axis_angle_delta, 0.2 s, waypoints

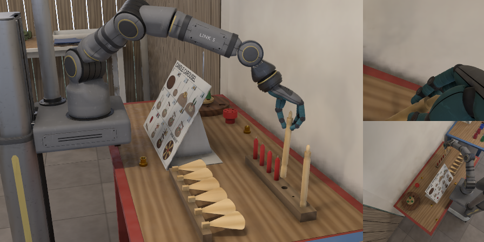R 561 -353 209, 0 0 -100, 87 -50 0, 8, tips 13 29 104, 20 50 105, 5 49 105. Base. Camera 50 -1289 594, 22 92 -34, 97 -24 -2

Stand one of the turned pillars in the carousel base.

position: 0.2 2.8 5.5; rotation: 0.29 0.96 0.03 0.1; gripper: 0.0; thumb: 0.2 1.4 -0.5; index: -0.2 -0.8 -0.3; middle: 0.1 -0.7 -0.3
base: 0.0 0.0 0.0
